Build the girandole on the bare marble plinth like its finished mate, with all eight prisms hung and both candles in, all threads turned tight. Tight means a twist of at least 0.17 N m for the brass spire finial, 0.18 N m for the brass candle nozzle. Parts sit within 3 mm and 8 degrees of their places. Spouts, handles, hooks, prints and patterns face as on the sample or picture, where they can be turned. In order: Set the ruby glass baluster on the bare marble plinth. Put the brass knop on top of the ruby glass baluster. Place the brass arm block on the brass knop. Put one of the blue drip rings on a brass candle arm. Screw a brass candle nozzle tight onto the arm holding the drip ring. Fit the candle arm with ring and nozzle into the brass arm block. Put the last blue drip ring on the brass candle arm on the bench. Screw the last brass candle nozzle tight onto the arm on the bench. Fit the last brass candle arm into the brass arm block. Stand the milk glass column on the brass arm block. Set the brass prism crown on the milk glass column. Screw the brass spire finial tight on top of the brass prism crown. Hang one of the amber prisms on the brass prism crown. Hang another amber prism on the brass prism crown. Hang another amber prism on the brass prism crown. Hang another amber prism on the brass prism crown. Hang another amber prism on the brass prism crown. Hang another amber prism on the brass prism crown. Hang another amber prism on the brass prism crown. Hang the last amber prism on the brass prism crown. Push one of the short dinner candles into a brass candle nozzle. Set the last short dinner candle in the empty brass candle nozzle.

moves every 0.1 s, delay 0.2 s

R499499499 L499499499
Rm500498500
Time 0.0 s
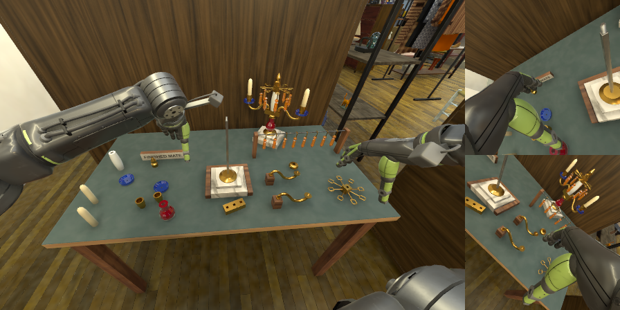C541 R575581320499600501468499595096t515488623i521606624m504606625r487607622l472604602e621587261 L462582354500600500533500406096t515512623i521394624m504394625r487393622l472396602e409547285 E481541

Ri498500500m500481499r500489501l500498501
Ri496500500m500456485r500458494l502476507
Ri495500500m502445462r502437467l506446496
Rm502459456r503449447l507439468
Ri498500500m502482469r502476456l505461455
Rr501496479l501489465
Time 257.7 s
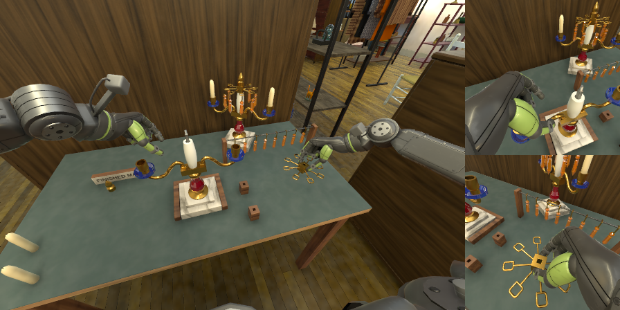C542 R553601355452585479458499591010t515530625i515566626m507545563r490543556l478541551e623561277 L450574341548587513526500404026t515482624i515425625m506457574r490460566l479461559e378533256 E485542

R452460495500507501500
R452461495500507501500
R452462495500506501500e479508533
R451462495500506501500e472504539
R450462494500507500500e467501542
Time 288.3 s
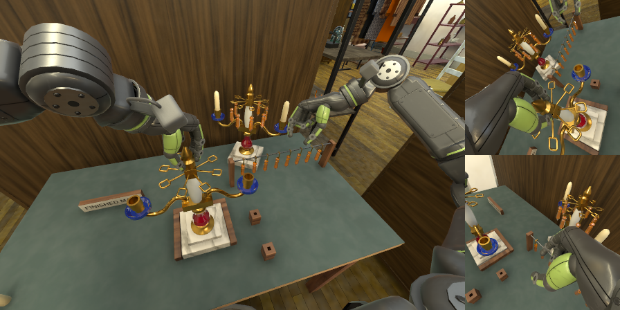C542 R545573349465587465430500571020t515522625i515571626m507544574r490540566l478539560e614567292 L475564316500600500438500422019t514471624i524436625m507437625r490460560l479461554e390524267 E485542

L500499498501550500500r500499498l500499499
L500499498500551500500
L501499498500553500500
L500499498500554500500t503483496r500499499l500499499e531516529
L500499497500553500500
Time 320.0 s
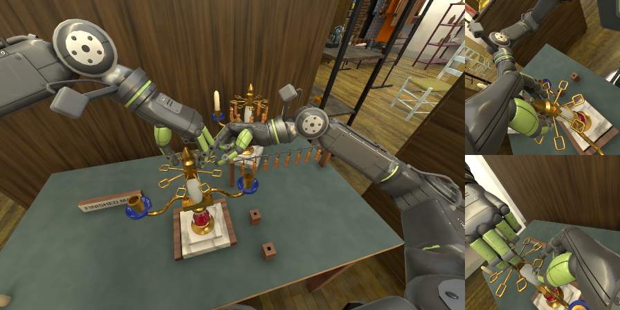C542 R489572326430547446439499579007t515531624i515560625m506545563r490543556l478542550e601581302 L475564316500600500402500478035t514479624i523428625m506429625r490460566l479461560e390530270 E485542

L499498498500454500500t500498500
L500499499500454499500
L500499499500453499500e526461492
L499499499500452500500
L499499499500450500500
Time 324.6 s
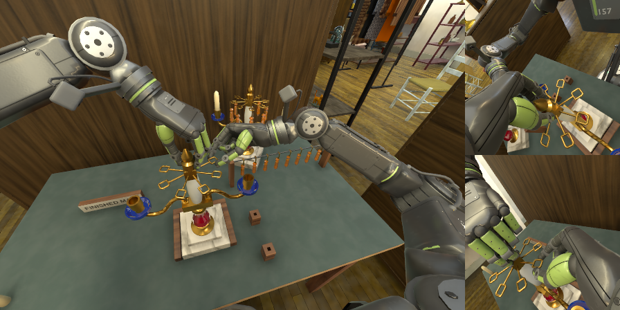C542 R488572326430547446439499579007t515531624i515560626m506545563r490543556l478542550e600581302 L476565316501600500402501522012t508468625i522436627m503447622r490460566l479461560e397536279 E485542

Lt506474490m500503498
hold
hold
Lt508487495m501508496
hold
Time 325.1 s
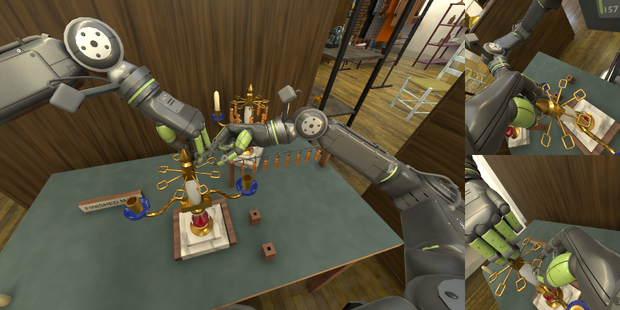C542 R488572326430547446439499579007t515531624i515561626m506545563r490543556l478542550e600581302 L475564316501600501401501513000t501450618i522437627m502443624r490460566l479461560e395536277 E485542

Lt504493497i499507498m501505498
Lt501500499i500501500m500501500
Lt500503499i500498500m500498500
Lt500505500i500496500m499496500
Lt503514502i500492499m499490500
Lt507523505i501490498m501488501
Lt512526506i501494499m502491501
Lt513522505i501499500m503495501
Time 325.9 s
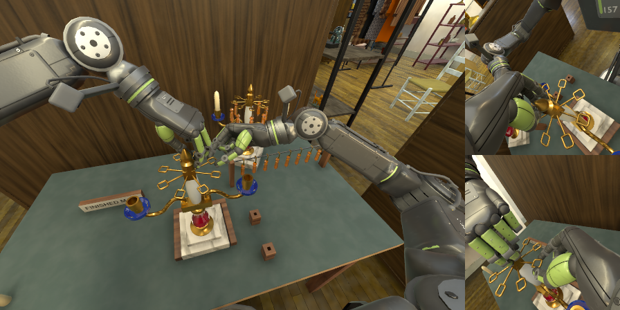C542 R488572326430547446439499579007t515531624i515561626m506545563r490543556l478542550e600581302 L475564316501600501401501513012t501460618i522430626m502435625r490460566l479461560e395535277 E485542

Lt508507502i501502500m503498500
Lt503498501
hold
Li500501500
Lt500499500
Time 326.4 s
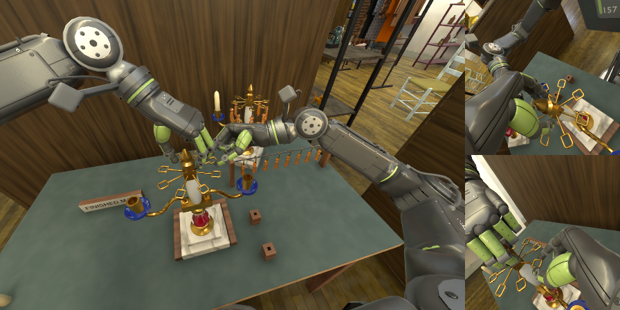C542 R488572326430547446439499579007t515531624i515561626m506545563r490543556l478542550e600581303 L475564316501600501401501513037t515480624i524428625m506428625r490460566l479461560e395535277 E485542

hold
hold
L499499496499491500500
L498499494499481500500
L498499495499472500500e485485480
L499499497500467500500
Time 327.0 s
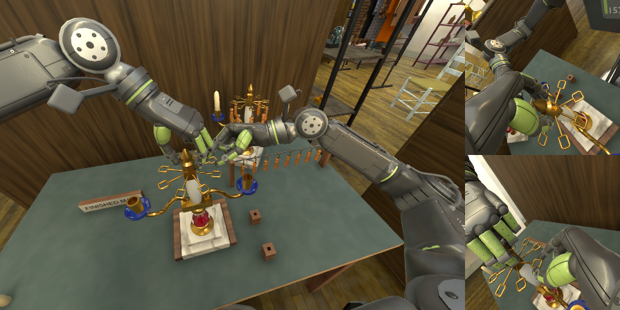C542 R488572326430547446439499579007t515531624i515561626m506545563r490543556l478542550e600581302 L475564315500600500400500499035t515478624i524428625m506428625r490460566l479461560e393534274 E485542

L500498499500469500500
L500499499500476500500
L500499499500487500500
hold
hold
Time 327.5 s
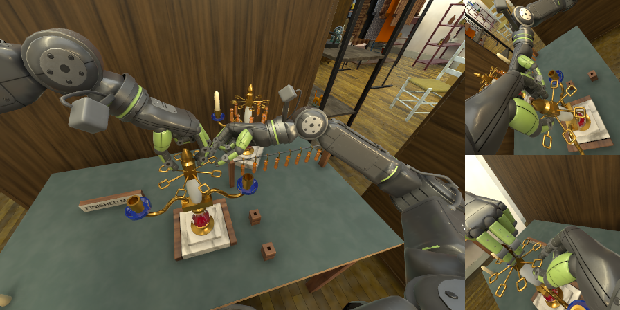C542 R488572326430547446439499579007t515531624i515561626m506545563r490543556l478542550e600581303 L475564315500600500411500454035t515478624i524428625m506428625r490460566l479461560e389526267 E485542

Lt501492500i497507500m498507500
R500499498 Lt502483500i498512499m498513498
Li499514497m499514495
Lt501489500i499516495m500515493
Lt501481497i499516495m501515493
Lt501472492i499516494m501515492
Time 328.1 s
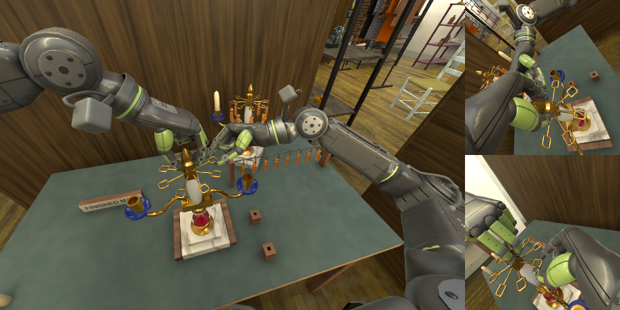C542 R488572326430547446439499579007t515531624i515561626m506545563r490543556l478542550e600581302 L475564315501600500411500454020t516470626i522435625m504436624r490460566l479461560e389526267 E485542

Lt501467489i499516494m501515492
Lt499467489
Lt498467488
Lt496467488
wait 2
L499499499501507499500
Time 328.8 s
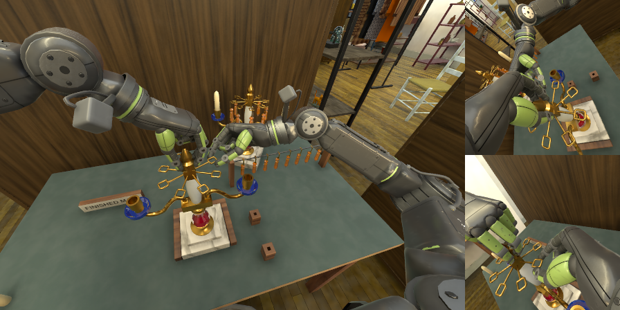C542 R488572326430547446439499579007t515531624i515561626m506545563r490543556l478542550e600581302 L475564315500600499411500454017t516469627i523437625m504437624r490460566l479461560e389526267 E485542

L499499499501514499500
L499499499500517500500
L499499499500517500500e504509509
L499499499500517500500
L499499498501517500500
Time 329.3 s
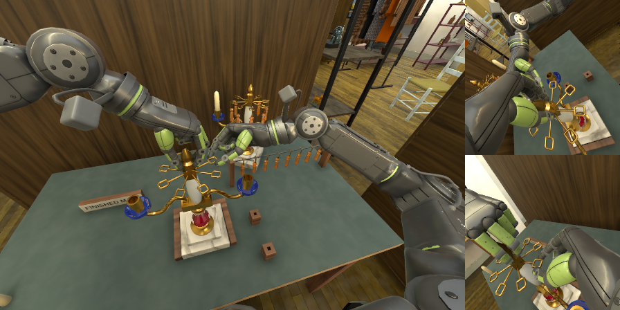C542 R489572326430547446439499579007t515531624i515561626m506545563r490543556l478542550e600581302 L475564315500600499404500471017t519469627i523436625m503437624r490460566l479461560e390530270 E485542

L500499498501513499500
L500499497500509499500
L500499497500507500500
L500499498500507500500t486490496
L500499498500506500500t484487493
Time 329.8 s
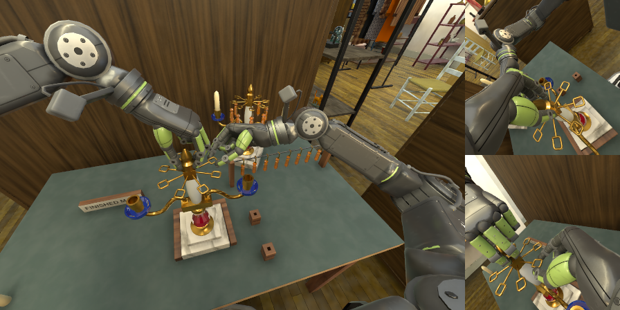C542 R489572326430547446439499579007t515531624i515561626m506545563r490543556l478542550e601581302 L475564315500600500400500493016t522467627i524435625m502438623r490460566l479461560e392533273 E485542

L500499498500507500500t481487492e503500503
L498499497500511500500t487481491i498515494
L498498497500514500500t494471489m502511494
L497498497500509500500t506470489i497514495
L496497496500503500500
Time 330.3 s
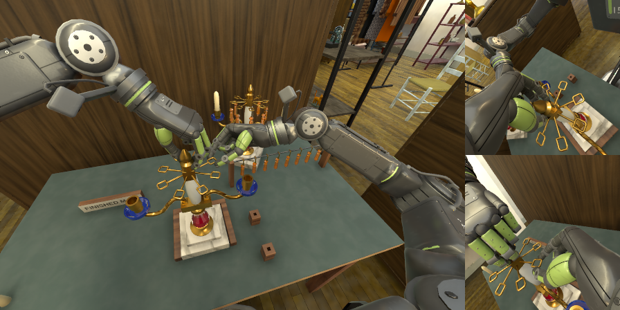C542 R488572326430547446439499579007t515531624i515561626m506545563r490543556l478542550e600581302 L475565315500600500400500509007t499463621i524438624m503442622r490460566l479461560e394535276 E485542

Lt509484494
Lt509487495
L497498496t507491497i498511496m501507496
Lt502497499i499504499m500503499
L497498496500499501500t500502500i500499500m500499500
L497498496500490501500t500504500i500497500m500496500
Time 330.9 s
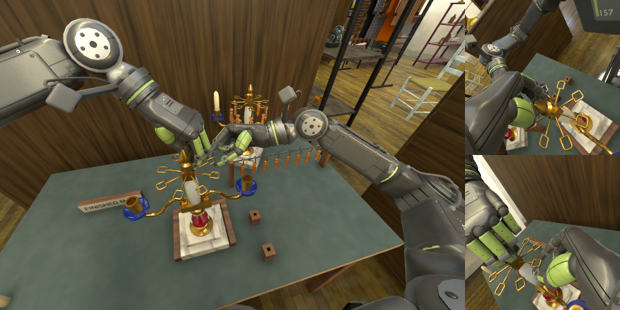C542 R488572326430547446439499579007t516531624i515561626m506545563r490543556l478542550e600581302 L475565315501600500401501515000t498450617i523437625m504442622r490460566l479461560e395536276 E485542

L497499496500481500500t501505501i500495500m500496500
L498499497500477500500t508523505i500488500m501487501e488488484
L499499497500478500500t510527506i501488500m501485502
L500499498500486500500t519529505i501495500m502487502
Lt518516503i500503501m502499502
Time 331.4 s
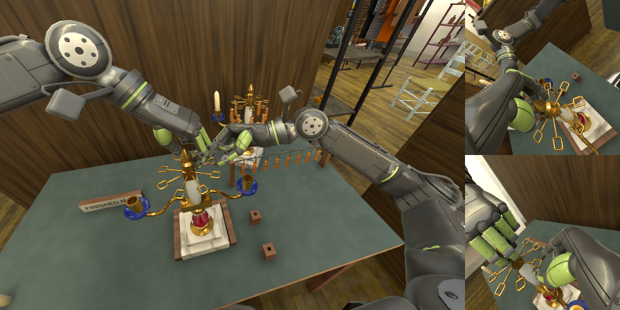C542 R489572326430547446439499579007t515531624i515561626m506545563r490543556l478542550e601581302 L475564315501600499401500485028t501470621i523425625m505428624r490460566l479461560e391531271 E485542

Rt500514496i502485495 Lt509502502m501504501
Lt501495501i500503500
hold
Lm500501500
Lt501486500i498508501m498509501
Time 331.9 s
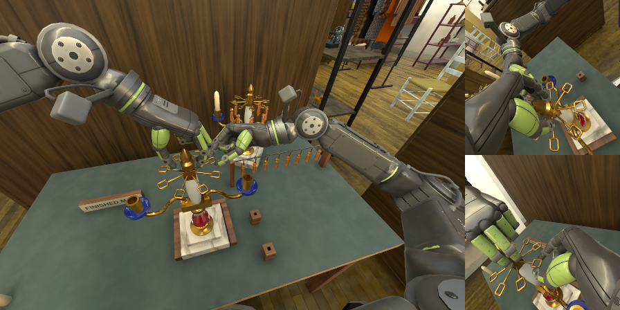C542 R488572326430547446439499579007t515531624i515561626m506545563r490543556l478542550e600581302 L475564315501600499402501480037t515480624i524428625m506428625r490460566l479461560e390531271 E485542

Lt502482500i498513497m498514495
Li498515496m499515494
Lt501484498i499516494m500515492
Lt502475494i499516494m500515492
Lt502470492i499516494m501515492
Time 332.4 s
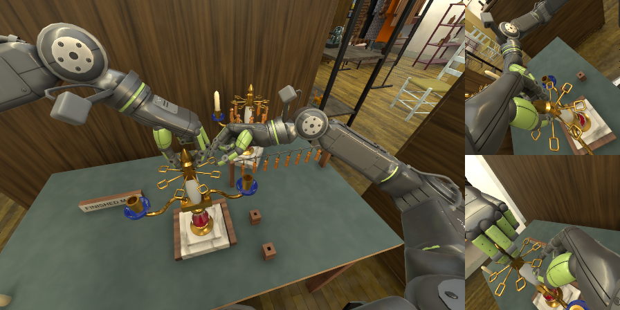C542 R488572326430547446439499579007t515531624i515561626m506545563r490543556l478542550e600581302 L475564315501600499402500480019t515471626i522436624m504438623r490460566l479461560e390531271 E485542

Lt502467490i498516494m501515492
hold
Lt501467489
Lt500467489m503514492
hold
hold
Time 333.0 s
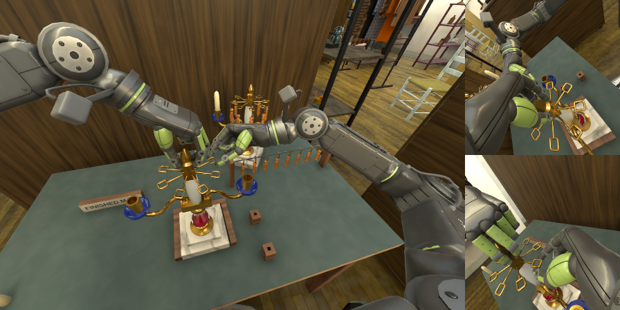C542 R488572326430547446439499579007t515531624i515561626m506545563r490543556l478542550e600581302 L475564315500600499402500480017t514470627i522436625m502440623r490460566l479461560e390530271 E485542

Lt497484494
Lt496483494
L500499497501503500500t495481493
L499498497501508500500t497474491
L498498497500513500500t498468488
